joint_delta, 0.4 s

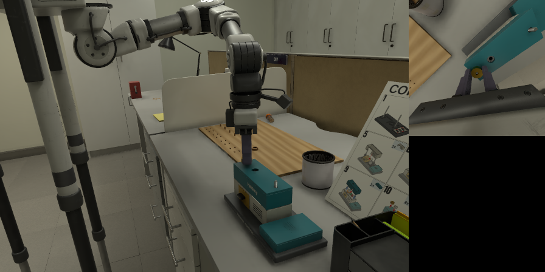R joints -7 103 105 115 85 71 -78, 539 -330 114, 0 0 -100, -46 -89 0, 25. Torso joints 650. Base. Camera 263 -887 382, 28 90 -32, 94 -32 -7

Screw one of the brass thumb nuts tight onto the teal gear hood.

R495486490499508514939495 B500500500
